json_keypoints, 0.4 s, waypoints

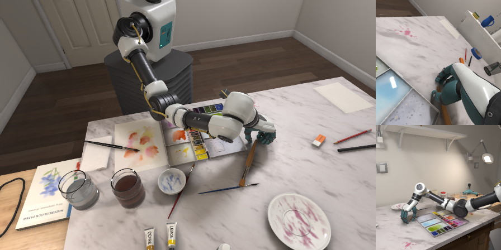R 661 -228 14, 0 0 -100, 56 83 0, 25, tips 15 30 124, 20 70 125, 5 71 125, -12 66 121, -27 69 109. Camera 747 -755 577, -41 58 -70, 84 54 -5
{"arm": {"points": [660.4, -228.0, 134.5, 647.9, -246.6, 14.4, 673.4, -209.2, 14.5], "thumb": [15.2, 30.2, 123.9], "index": [20.3, 70.1, 125.2], "middle": [4.7, 70.8, 125.3], "ring": [-12.1, 66.4, 121.4], "little": [-27.2, 69.0, 109.5]}}

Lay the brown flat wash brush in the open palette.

{"arm": {"points": [660.1, -228.1, 147.6, 651.1, -242.6, 27.5, 670.7, -213.8, 27.7], "thumb": [14.6, 27.0, 124.3], "index": [21.3, 66.8, 125.3], "middle": [4.2, 65.9, 125.0], "ring": [-12.7, 65.9, 121.2], "little": [-27.1, 69.2, 109.5]}}
